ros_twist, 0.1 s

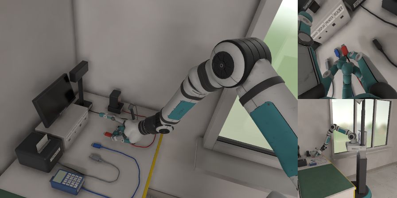R 720 -129 48, 72 29 -64, -59 -24 -77, 85, tips 0 -114 131, 11 -1 148, -9 -13 115, 13 -18 89, -11 -2 148. Base. Camera 267 346 762, 44 -67 -60, -77 -62 13

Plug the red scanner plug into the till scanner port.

twist: {linear: {x: 0.053, y: 0.192, z: 0.008}, angular: {x: -0.01, y: 0.06, z: 0.08}}
gripper: {position: 0.087}
thumb: {thumb_x: 0.000, thumb_y: 0.000, thumb_z: 0.000}
index: {index_x: 0.000, index_y: 0.000, index_z: 0.000}
middle: {middle_x: 0.000, middle_y: 0.000, middle_z: 0.000}
ring: {ring_x: 0.000, ring_y: 0.000, ring_z: 0.000}
little: {little_x: 0.000, little_y: 0.000, little_z: 0.000}
cmd_vel: {linear: {x: 0.000, y: 0.000}, angular: {z: 0.00}}
